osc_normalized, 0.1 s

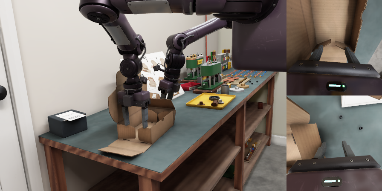R 528 -150 70, 29 2 -96, 7 -100 0, 50. L 475 113 71, 0 -1 -100, -99 -14 0, 69. Base. Camera -139 782 397, 63 -74 -24, -77 -64 -6

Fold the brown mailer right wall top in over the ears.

[0.032, 0.025, 0.007, 0.000, 0.000, 0.097, 0.09, 0.003, -0.017, 0.000, 0.000, 0.000, 0.000, -0.26, 0.000, 0.000, 0.002]
